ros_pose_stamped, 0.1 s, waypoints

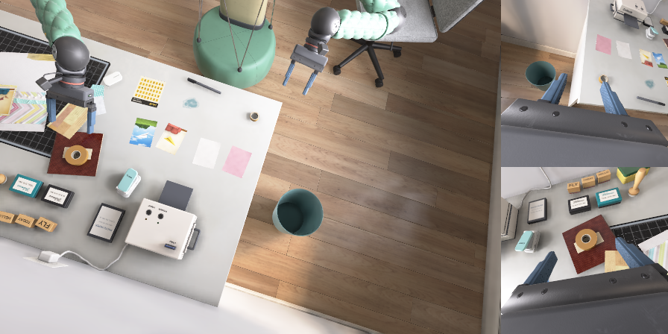R 1020 -223 857, 74 1 -68, 2 -100 0, 110. L 663 399 877, 78 -10 -61, -6 -99 9, 63. Camera 1233 336 1730, -29 0 -96, -30 95 9
right_pose: {position: {x: 1.0197, y: -0.2225, z: 0.8567}, orientation: {x: -0.916, y: -0.010, z: -0.401, w: 0.002}}
right_gripper: {position: 0.1100}
left_pose: {position: {x: 0.6629, y: 0.3994, z: 0.8769}, orientation: {x: 0.898, y: -0.010, z: 0.437, w: 0.053}}
left_gripper: {position: 0.0630}

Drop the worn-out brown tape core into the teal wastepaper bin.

right_pose: {position: {x: 1.0201, y: -0.2228, z: 0.8565}, orientation: {x: -0.915, y: -0.010, z: -0.403, w: 0.002}}
left_pose: {position: {x: 0.6699, y: 0.3752, z: 0.8635}, orientation: {x: 0.908, y: 0.000, z: 0.418, w: 0.037}}
